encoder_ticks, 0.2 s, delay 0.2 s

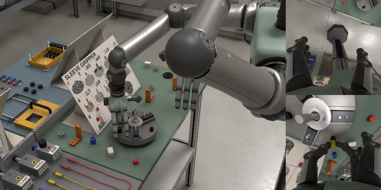R joints 88 8 -115 63 -64 12 35, 610 -59 93, -2 5 -100, -39 92 5, 9, tips 0 -14 144, 23 78 145, 0 13 146, -23 78 145. L joints 134 38 -87 140 -80 45 -73, 311 130 439, 0 0 -100, 0 -100 0, 126, tips 0 76 145, 23 -74 147, 0 -74 147, -23 -74 147. Torso joints 872. Base. Camera 212 1094 1119, 20 -78 -59, -97 -24 -1
3049,2136,739,2760,1315,2181,2441,9,0,-14,144,23,78,145,0,13,146,-23,78,145,3569,2485,1058,3643,1133,2557,1215,126,0,76,145,23,-74,147,0,-74,147,-23,-74,147,872,0,0,2048

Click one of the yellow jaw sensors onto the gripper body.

3043,2135,738,2756,1318,2180,2439,0,0,-7,141,23,79,145,0,1,142,-23,78,146,3569,2484,1059,3643,1133,2557,1216,126,0,76,145,23,-74,147,0,-74,147,-23,-74,147,872,0,0,2048
